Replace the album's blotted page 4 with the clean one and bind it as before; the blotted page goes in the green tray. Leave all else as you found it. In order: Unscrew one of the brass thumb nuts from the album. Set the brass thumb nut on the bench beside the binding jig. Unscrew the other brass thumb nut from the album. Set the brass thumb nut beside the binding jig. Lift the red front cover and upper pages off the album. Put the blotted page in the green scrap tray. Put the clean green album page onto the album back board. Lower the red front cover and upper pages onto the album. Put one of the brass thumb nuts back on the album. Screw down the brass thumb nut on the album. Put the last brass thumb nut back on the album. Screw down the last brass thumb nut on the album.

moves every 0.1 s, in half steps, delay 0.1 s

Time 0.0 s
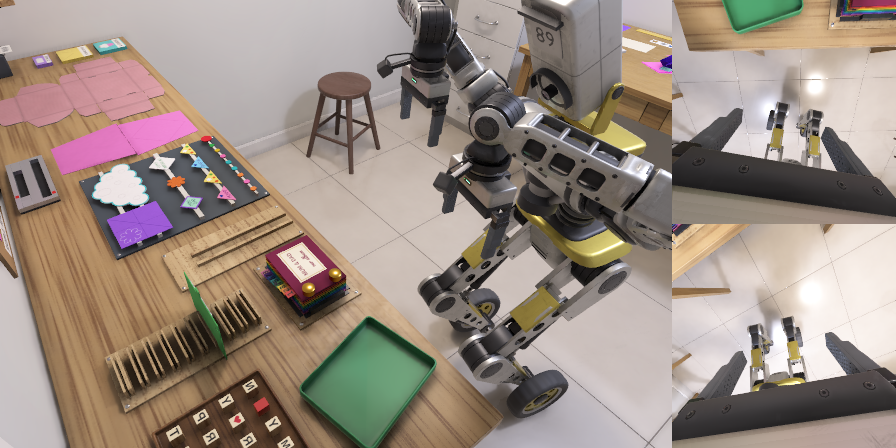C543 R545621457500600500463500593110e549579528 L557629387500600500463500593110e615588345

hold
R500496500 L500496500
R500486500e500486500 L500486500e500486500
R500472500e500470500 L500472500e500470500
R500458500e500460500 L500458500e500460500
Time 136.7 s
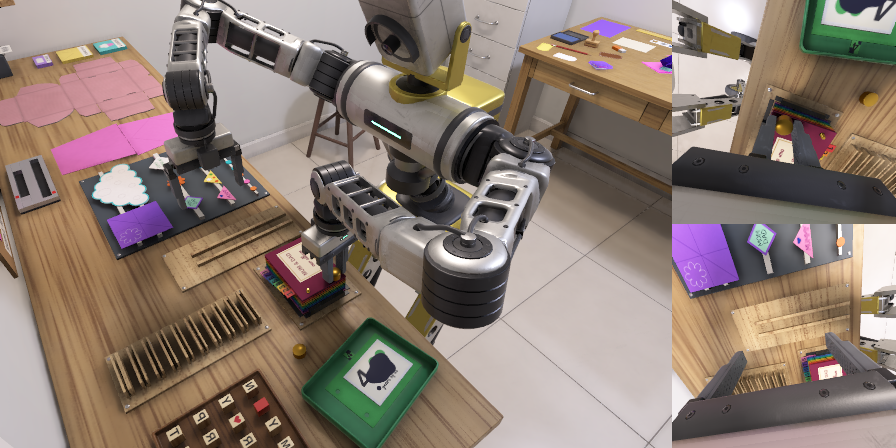C543 R440633419500600500581500559110e431573490 L500657387500600500421500439023e535586326

L500500500499622502500
L500500500500620500500e500502500
L500500500500620500500
L500500500500620500500
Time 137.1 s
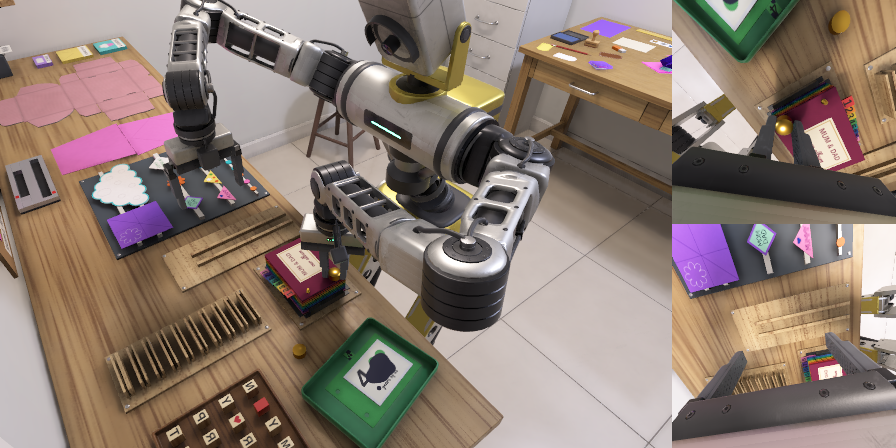C543 R440633419500600500581500559110e431573490 L500657387500600500403500524023e535587325

L500500500500620500500
L500500500500622500500e500498500
L500500500500622500500
L500500500500620500500
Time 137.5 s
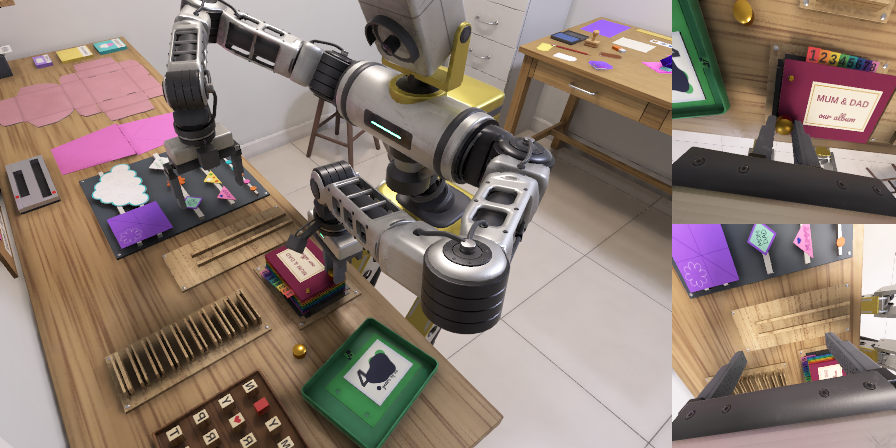C543 R440633419500600500581500559110e431573490 L500657387500600500449500586023e536588325

L500500500500620500500
L500500500500620500500e499498502
L500500500500622500500
L500500500500614500500
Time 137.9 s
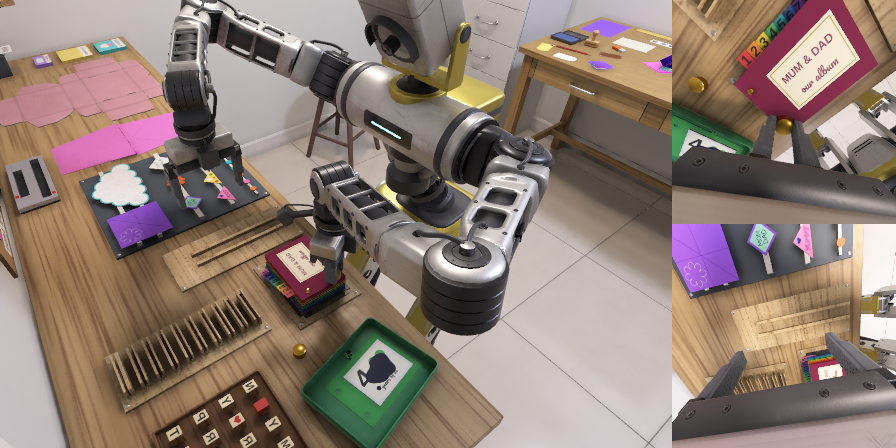C543 R440633419500600500581500559110e431573490 L500657387500600500534500594023e535589325

L500500500500570500500
L500500500500526500512
hold
hold
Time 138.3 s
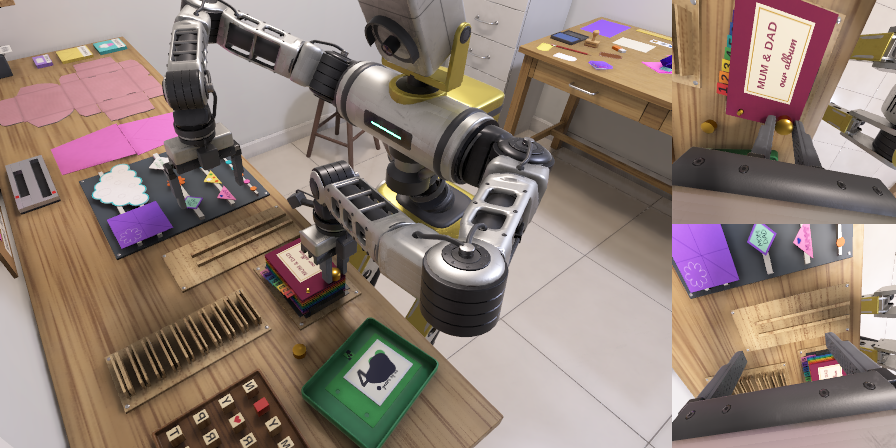C543 R440633419500600500581500559110e431573490 L500657387501600500578500562024e535589325

hold
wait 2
L500500500500450500500
L500500500500400500500
L500500500500380500500e500494500
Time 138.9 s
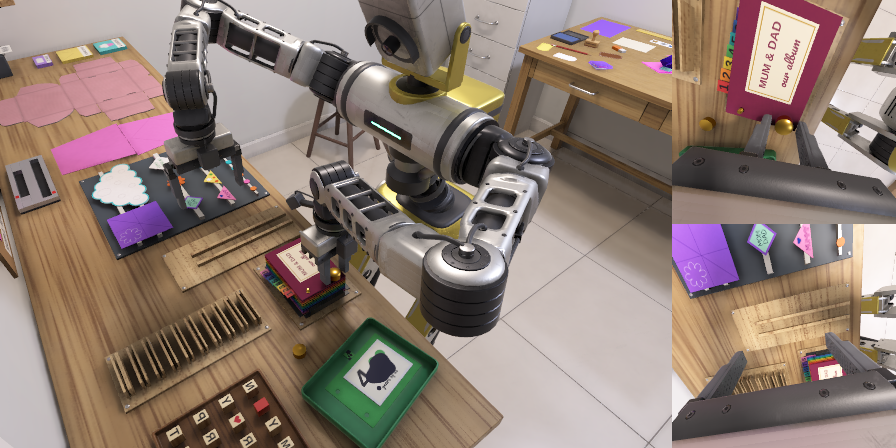C543 R440633419500600500581500559110e431573490 L500657387501600500569500573035e535589325

L500500500500380500500
L500500500500380500500
L500500500500380500500e499496502
L500500500500380500500
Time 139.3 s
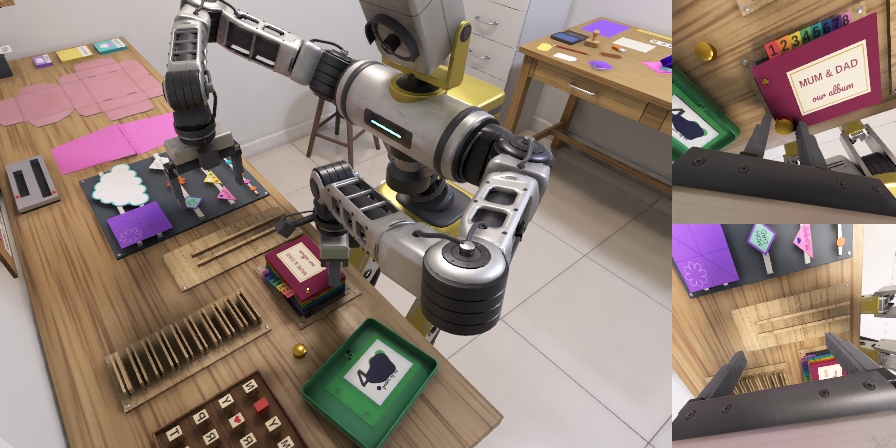C543 R440633419500600500581500559110e431573490 L500657387500600500498500600035e535589325

L500500500500380500500
L500500500500378500500e500492503
L500500500500378500500
L502500501500380500500
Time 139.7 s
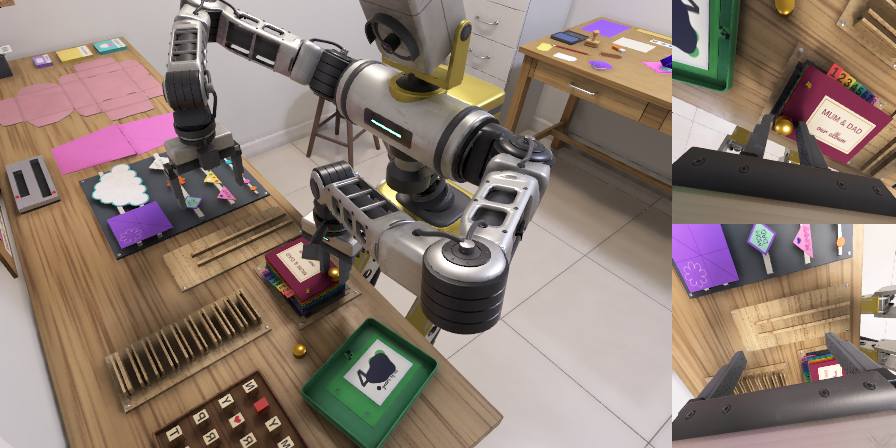C543 R440633419500600500581500559110e431573490 L500657387500600500414500552035e535587325

L500498500500380500500
L500500500500380500500
L499500502500380500500e499490502
L500500500500380500500
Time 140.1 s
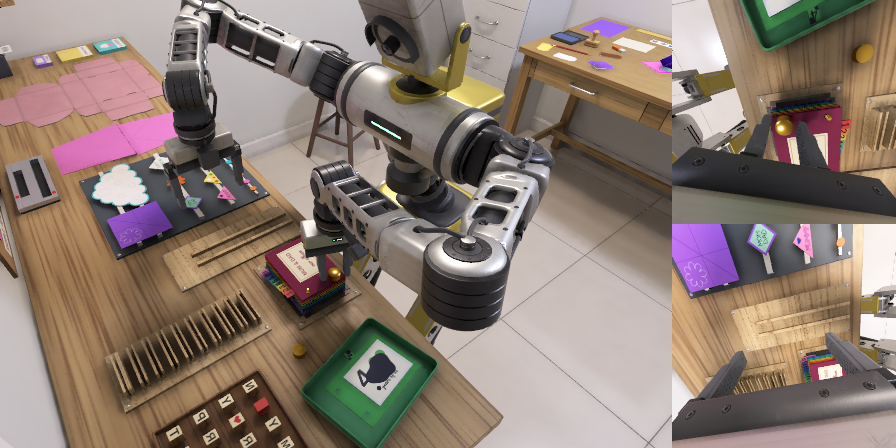C543 R440633419500600500581500559110e431573490 L501657387500600500403500476035e535587325

L500500500500378500500
L500500500500378500500
L500500500500380500500
L500500500500380500500e499492502
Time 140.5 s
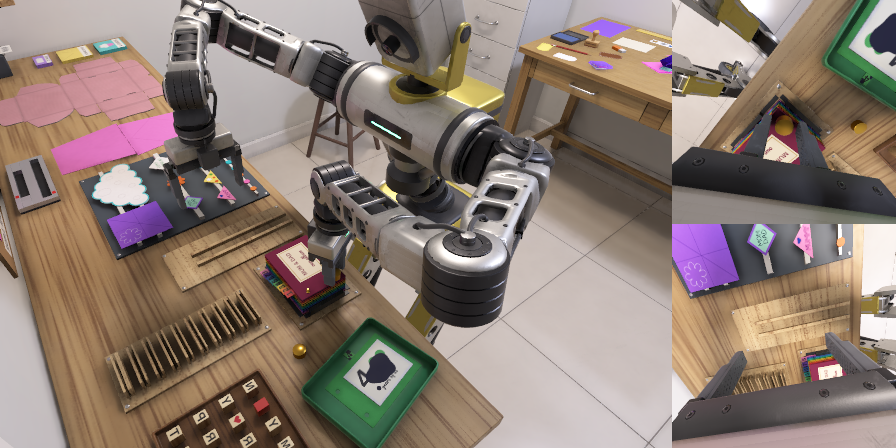C543 R440633419500600500581500559110e431573490 L500657387500600500469500405035e535586326

L500500500500380500500
L500500500500380500500
L500500500500380500500e499490504
L500498500500378500500
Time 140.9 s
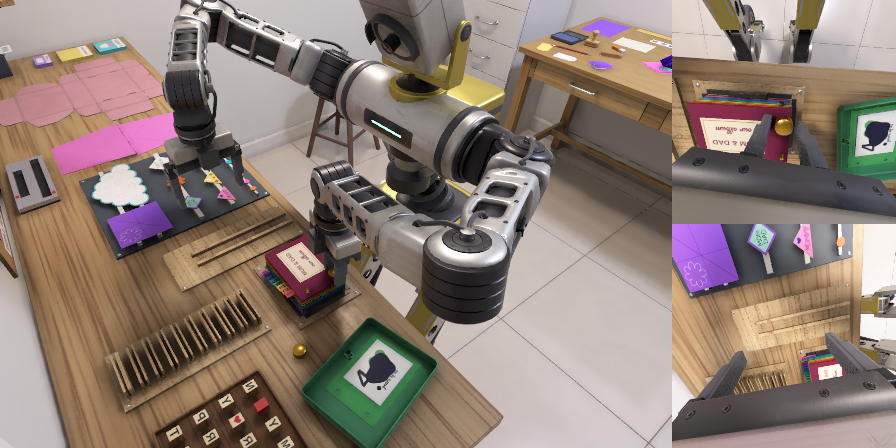C543 R440633419500600500581500559110e431573490 L500657387500600500554500416035e535585326

L500498500500378500500
L500500500500380500500
L500500500500388500500
L500500500500430500500
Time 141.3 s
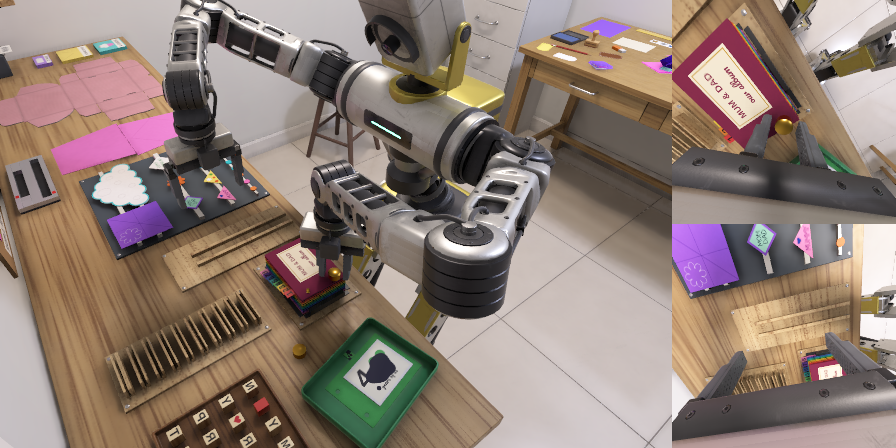C543 R440633419500600500581500559110e431573490 L500657387500600500600500491035e535583326

L500500500500474500482
hold
hold
hold
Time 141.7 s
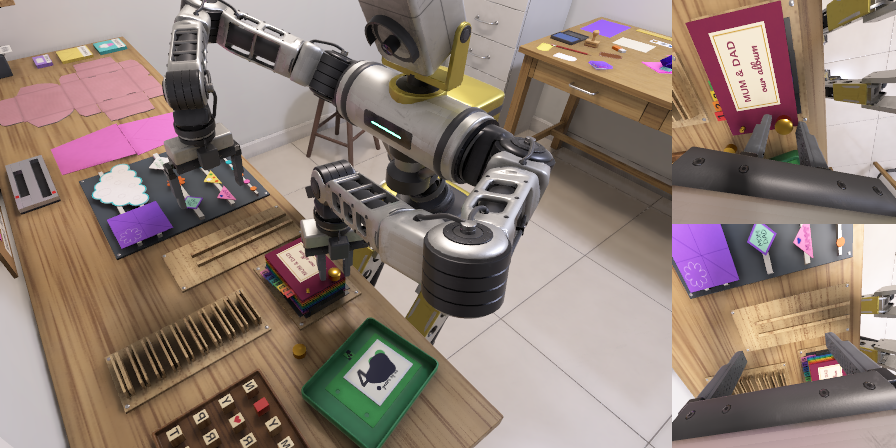C543 R440633419500600500581500559110e431573490 L500656387500600500597500522035e535583326

hold
hold
L500500500500508500500
L500500500500550500493e499496502
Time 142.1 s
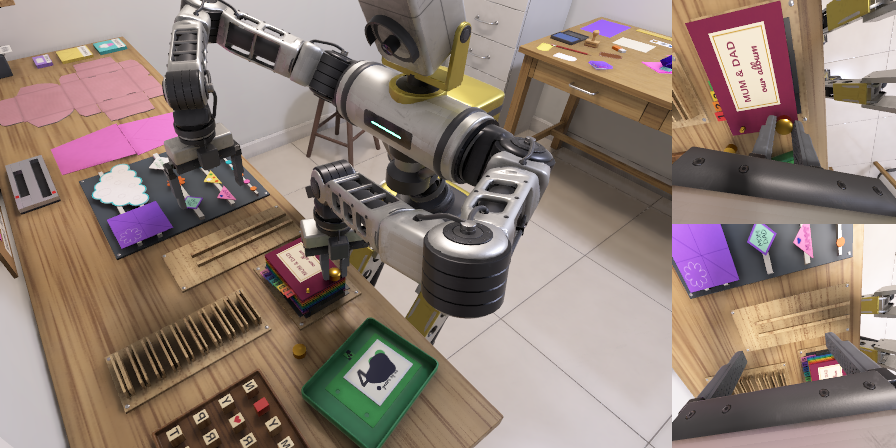C543 R440633419500600500581500559110e431573490 L500656387500600500598500522023e535583326

L500500500500594500504
L500500500500616500500
L500500500500620500500
L500500500498620499500
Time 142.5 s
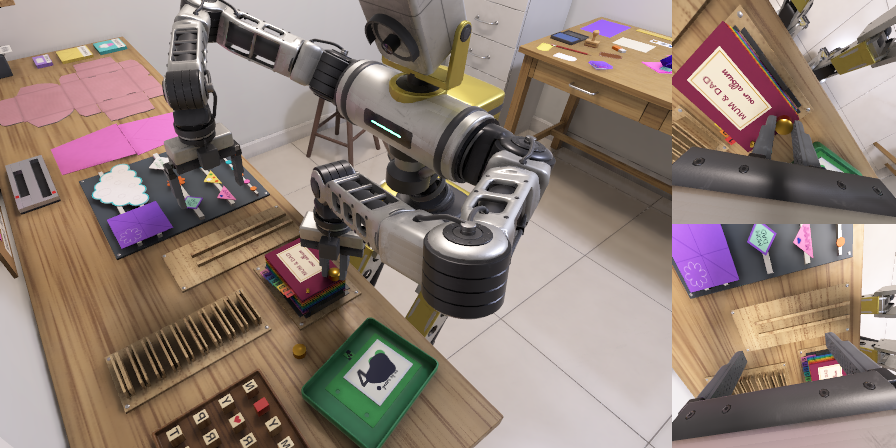C543 R440633419500600500581500559110e431573490 L500657387500600500594500465023e535583326

L500500500498620499500e497504500
L500500500500622500500
L500500500500622500500
L500500500500620500500e500502500
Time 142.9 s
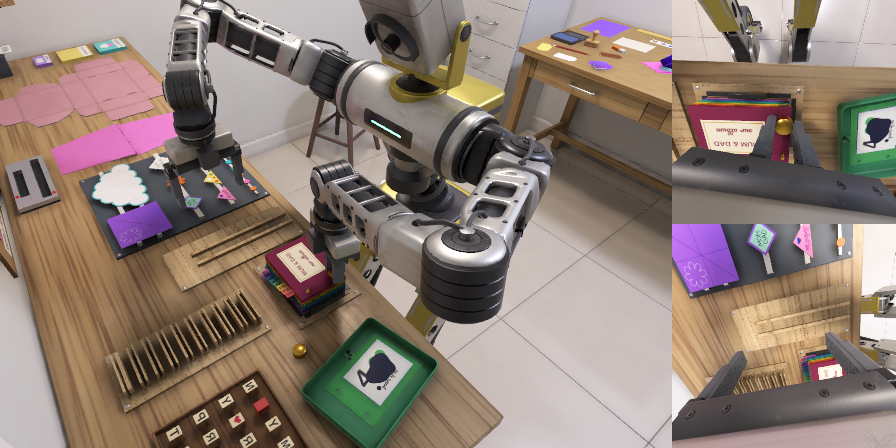C543 R440633419500600500581500559110e431573490 L500657387500600500542500409023e535585326

L500500500500620500500
L500500500500620500500
L500500500500622500500
L500500500500622500500e500502500
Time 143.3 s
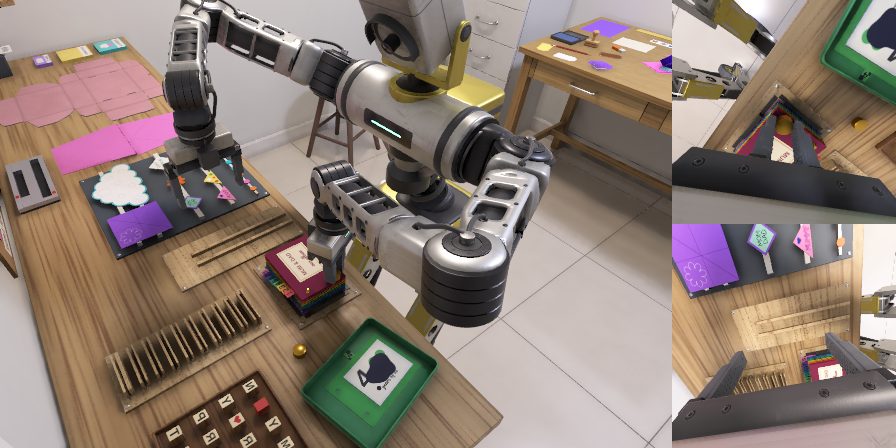C543 R440633419500600500581500559110e431573490 L500657387500600500455500411023e535586326

L500500500500620500500
L500500500500620500500
L500500500500620500500
L500500500500620500500e500502500
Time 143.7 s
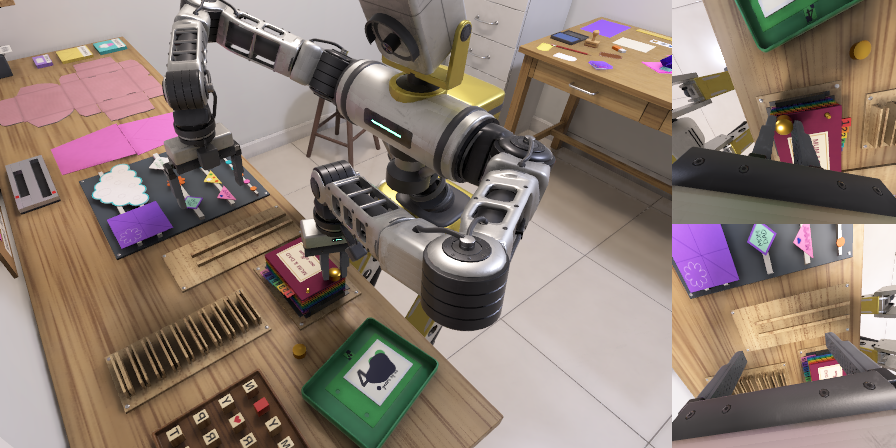C543 R440633419500600500581500559110e431573490 L500657387500600500400500491023e535587325

L500500500500622500500
L500500500500622500500
L500500500500620500500e501502498
L500502500500620500500
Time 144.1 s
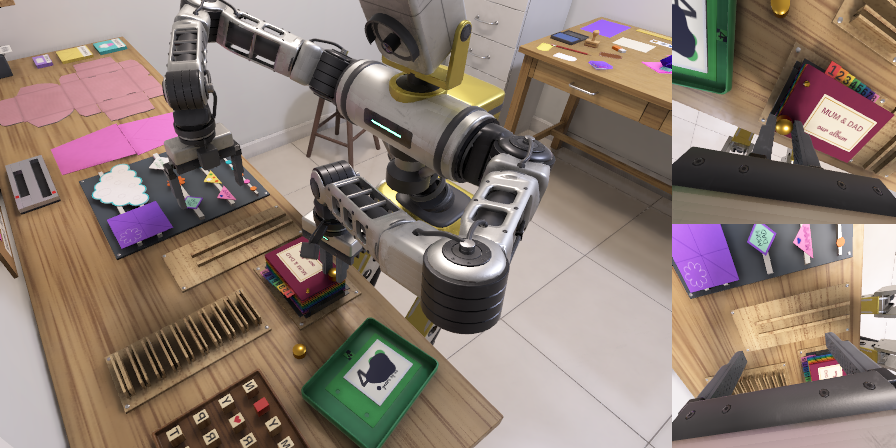C543 R440633419500600500581500559110e431573490 L500657387500600500431500572023e535588325

L500502500500620500500
L500502500500620500500e499500502
L500502500500622500500
L500502500500622500500
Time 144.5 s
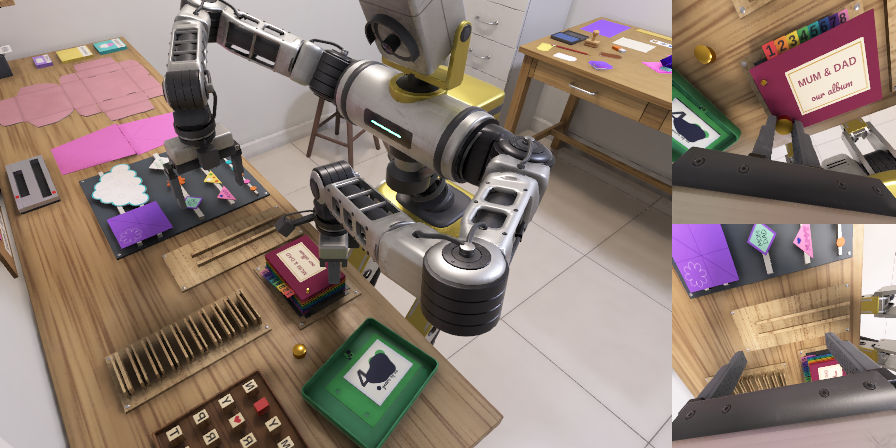C543 R440633419500600500581500559110e431573490 L500657387500600500501500600023e535588325

L500502500500612500500
L500502500500570500500
L500500500500526500512
hold
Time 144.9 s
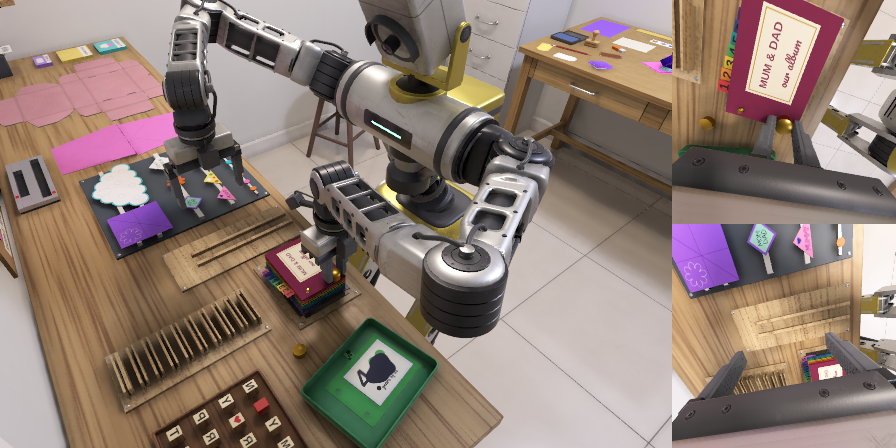C543 R440633419500600500581500559110e431573490 L500657387500600500577500564023e535589325

hold
hold
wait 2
L500500500500450500500e499494502
L500500500500400500500
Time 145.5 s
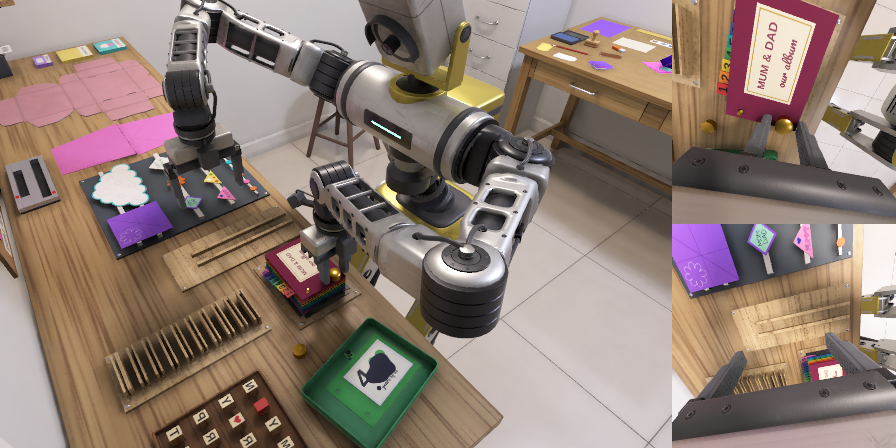C543 R440633419500600500581500559110e431573490 L500657387500600500578500563035e535590325

L500502500500382500500
L500502500500380500500e499498502
L500500500500380500500
L500500500500380500500
